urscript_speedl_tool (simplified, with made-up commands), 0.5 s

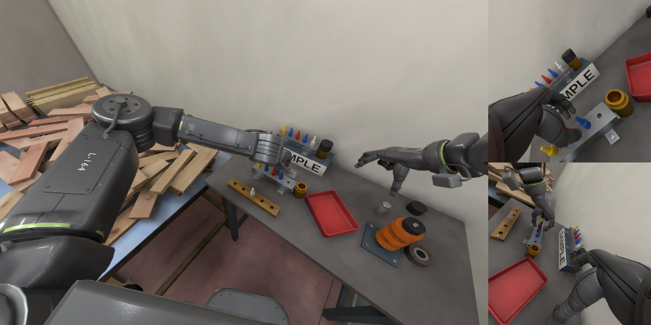R 339 334 258, 0 100 0, -38 0 93, 81, tips 13 -11 103, 20 89 104, 5 90 105, -9 33 56, -18 33 51. L 126 431 367, 5 100 6, -61 8 -79, 25, tips 12 -21 104, 20 -59 105, 6 -58 105, -8 -34 49, -18 -34 45. Base. Camera 516, 0 73 68, 100 0 0

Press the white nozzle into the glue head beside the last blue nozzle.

right: speedl(in_tool([0.001, 0.000, 0.000, 0.00, 0.00, 0.00]), a=5)
right: rq_move(0)
right: set_thumb([0.000, 0.000, 0.000])
right: set_index([0.000, 0.000, 0.000])
right: set_middle([0.000, 0.000, 0.000])
right: set_ring([0.000, 0.000, 0.000])
right: set_little([0.000, 0.000, 0.000])
left: speedl(in_tool([-0.070, 0.179, 0.026, 0.00, 0.00, 0.00]), a=5)
left: rq_move(169)
left: set_thumb([0.000, 0.000, 0.000])
left: set_index([0.000, 0.000, 0.000])
left: set_middle([0.000, 0.000, 0.000])
left: set_ring([0.000, 0.000, 0.005])
left: set_little([0.000, 0.001, 0.002])
set_base([0.000, 0.000, 0.000])
